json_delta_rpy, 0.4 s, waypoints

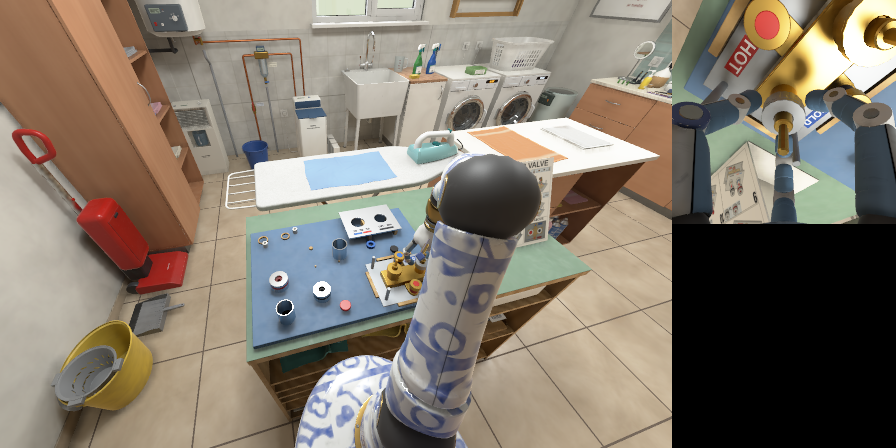R 414 -241 82, 0 0 -100, 98 20 0, 45, tips 0 -31 146, 26 15 146, -26 15 146. Base. Camera 20 130 685, 71 -18 -68, -25 -97 0

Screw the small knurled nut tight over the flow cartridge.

{"arm": {"position": {"x": -0.4, "y": 0.0, "z": -0.5}, "rotation": {"roll": 0.4, "pitch": 0.0, "yaw": 54.6}, "thumb": {"thumb_x": 0.0, "thumb_y": 0.6, "thumb_z": 0.0}, "index": {"index_x": 0.1, "index_y": 0.0, "index_z": -0.1}, "middle": {"middle_x": -0.1, "middle_y": 0.1, "middle_z": 0.0}}, "base": {"forward": 0.1, "left": 0.0, "turn_left": 0.0}}
